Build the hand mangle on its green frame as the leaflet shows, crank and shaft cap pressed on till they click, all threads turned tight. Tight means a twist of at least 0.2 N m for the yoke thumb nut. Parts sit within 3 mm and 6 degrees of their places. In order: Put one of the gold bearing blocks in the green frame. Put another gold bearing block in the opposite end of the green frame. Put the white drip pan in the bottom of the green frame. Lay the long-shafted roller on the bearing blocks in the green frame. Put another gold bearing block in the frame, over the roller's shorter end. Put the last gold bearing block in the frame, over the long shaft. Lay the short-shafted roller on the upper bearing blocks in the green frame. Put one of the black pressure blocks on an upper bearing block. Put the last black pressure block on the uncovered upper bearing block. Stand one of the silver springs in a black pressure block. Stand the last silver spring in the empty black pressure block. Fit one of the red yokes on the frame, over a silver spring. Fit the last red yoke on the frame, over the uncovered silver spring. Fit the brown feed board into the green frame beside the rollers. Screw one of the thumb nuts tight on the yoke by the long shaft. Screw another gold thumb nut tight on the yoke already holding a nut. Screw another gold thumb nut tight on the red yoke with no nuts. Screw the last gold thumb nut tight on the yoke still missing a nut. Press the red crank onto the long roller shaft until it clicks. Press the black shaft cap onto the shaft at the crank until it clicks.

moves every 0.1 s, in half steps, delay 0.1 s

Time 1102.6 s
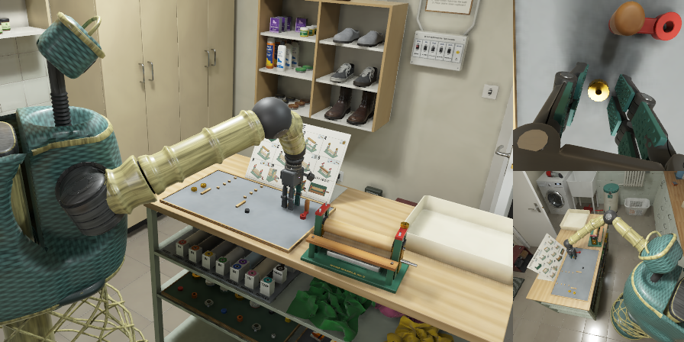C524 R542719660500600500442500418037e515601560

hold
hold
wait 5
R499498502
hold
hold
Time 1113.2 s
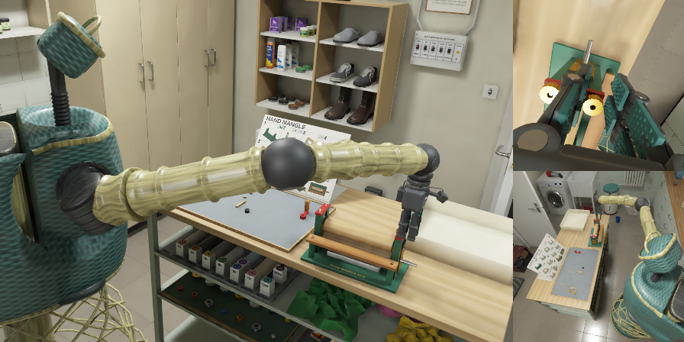C524 R621679548500600500451500413027e522601481

R466496527
R455496531
R452496527
R468498515
R488498498
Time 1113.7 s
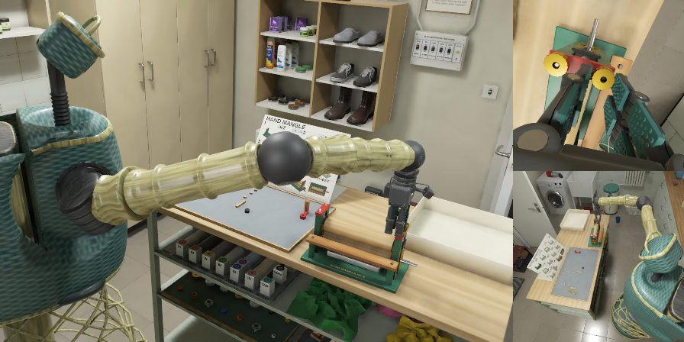C524 R611679553500600500451500413027e520596479

R513500484e504512493
R533500476
R543502473
R543500473
R531498484
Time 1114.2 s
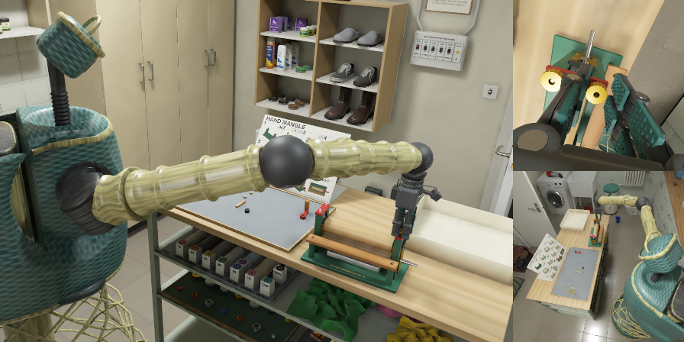C524 R619679549500600501451500413028e522600481

R511498501
R485498515
R467498525
R455498531e491488486
R452498527e490488484
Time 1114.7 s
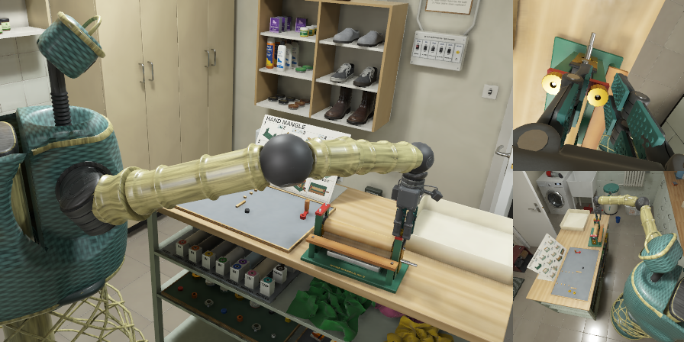C524 R615679551500600500451500413028e521598480

R466498518e493492487
hold
hold
hold
R500500496
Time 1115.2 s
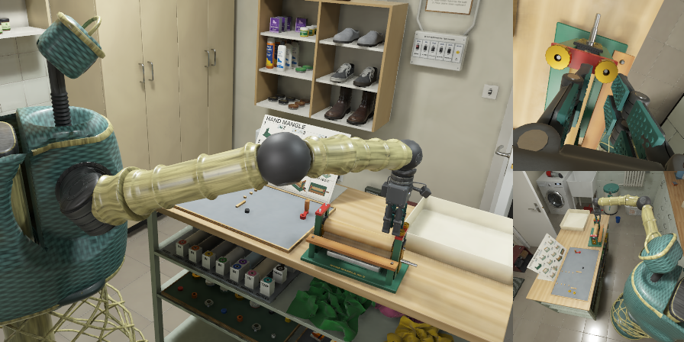C524 R611679554500600500451500413027e520597479

R504500488
R519500481
R536498474
R545500469
R542500475
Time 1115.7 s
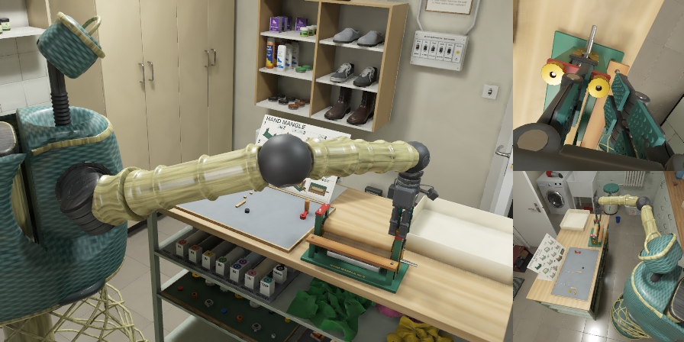C524 R617679549500600501451500413028e521599480

R523500490
R503498506
R479496518
R461496527e493490487
R453498530
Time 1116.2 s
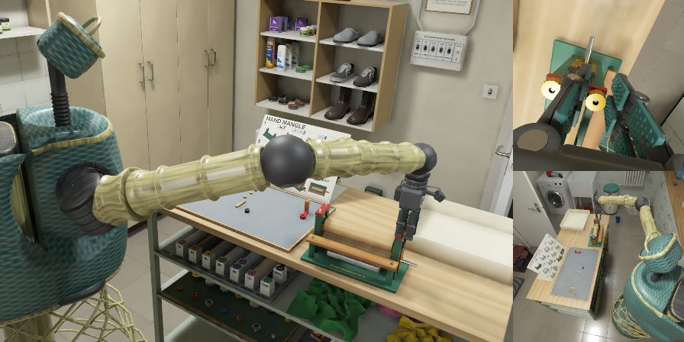C524 R617679550500600500451500413027e521599480

R456498524
R475498509
R494498495
R519500481
R536500474
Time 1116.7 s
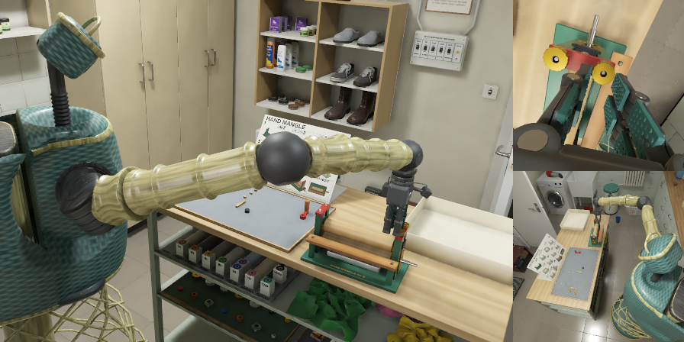C524 R612679552500600500451500413028e520597479

R546500472
R542500475
R523500490
R503498506e504506505
R479498518
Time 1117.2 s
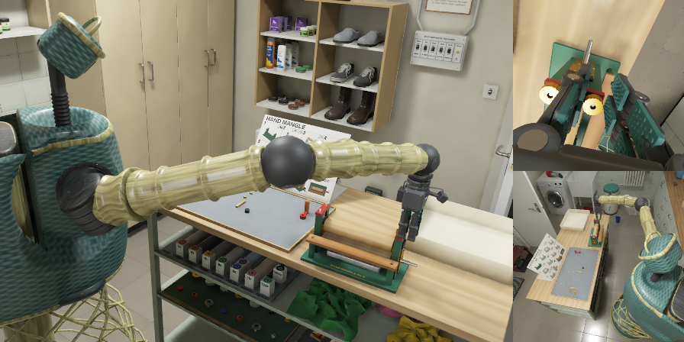C524 R620679548500600500451500413027e522600482

R462498525
R453498530
R456496524
R472498510
R494498495
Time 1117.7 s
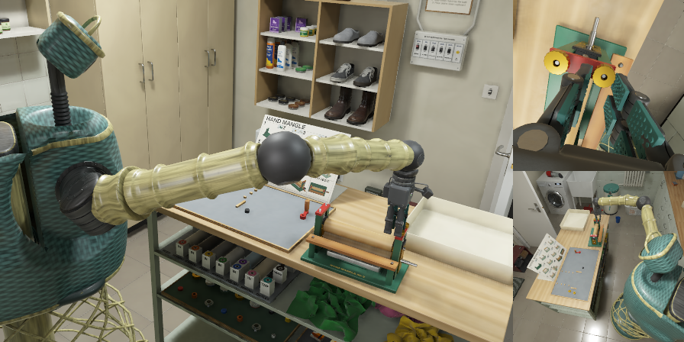C524 R611679553500600500451500413027e520596479

R519500481
R539500473e509520505
R546500472e512524511
R542500475
R523500490
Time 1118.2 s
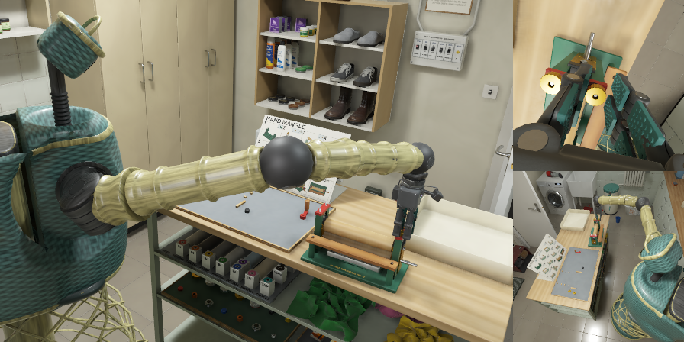C524 R620679548500600501451500413027e522600481

R502498505
R478498520
R463496528
R455496531
R456498524e490488484
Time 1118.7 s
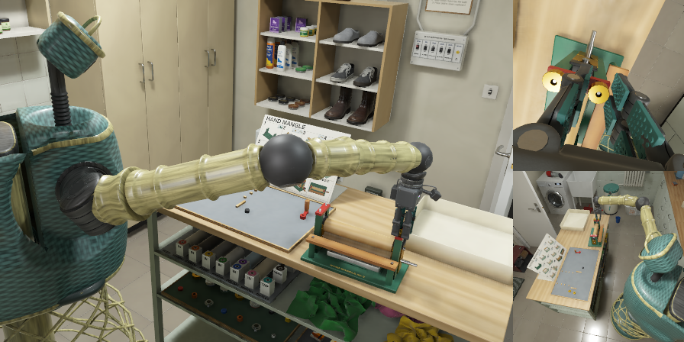C524 R614679552500600500451500413028e520597480

R472498510
R494498495
R519500481
R536502474
R543502473
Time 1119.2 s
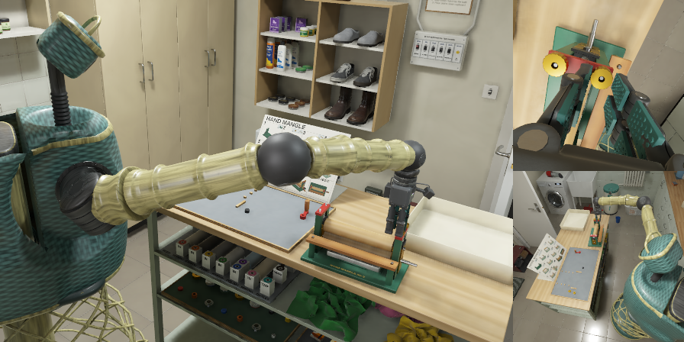C524 R615679551500600500451500413027e521598479

R542500475
R525498491
R504498505
R484498514e499498497
R473498518e495494488
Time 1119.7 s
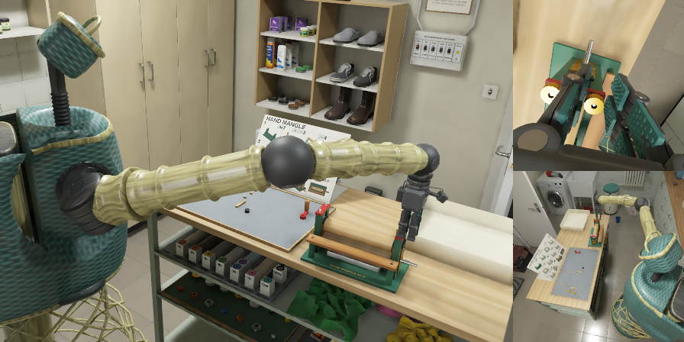C524 R619679549500600500451500413027e522600481

R475498514
R485496508500496500500
R492498503500478500500
R497500501500468500487
R498500499500514500500e500502500
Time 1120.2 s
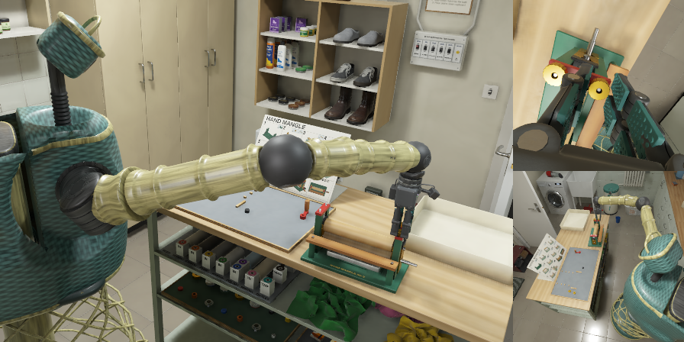C524 R616679551500600500463500407023e521599479

R499498502500572500500
R499498502500600500500e495482513
R499498502500604500500
R497498501500606500500e494478515
R497498501498606499500
